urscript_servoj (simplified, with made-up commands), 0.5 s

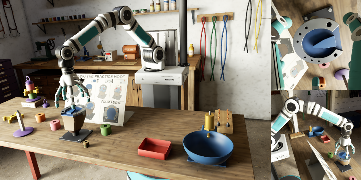R joints 27 35 81 0 63 45, 611 -280 197, 1 0 -100, 31 -95 1, 144, tips 0 -78 147, 80 -26 147, 49 68 147, -46 63 147, -76 -25 147. Torso joints 681. Base. Camera 1463 436 596, -87 -37 -33, -36 93 -9
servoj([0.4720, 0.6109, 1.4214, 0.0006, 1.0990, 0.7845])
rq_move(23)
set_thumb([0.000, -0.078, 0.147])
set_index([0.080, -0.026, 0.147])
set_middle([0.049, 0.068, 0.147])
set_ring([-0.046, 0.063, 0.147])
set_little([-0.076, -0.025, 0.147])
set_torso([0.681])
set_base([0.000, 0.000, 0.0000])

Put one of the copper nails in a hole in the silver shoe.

servoj([0.3483, 0.2059, 1.9194, 0.0073, 0.7184, 0.8065])
rq_move(75)
set_thumb([0.000, -0.067, 0.147])
set_index([0.060, -0.020, 0.147])
set_middle([0.038, 0.052, 0.147])
set_ring([-0.033, 0.047, 0.147])
set_little([-0.057, -0.018, 0.147])
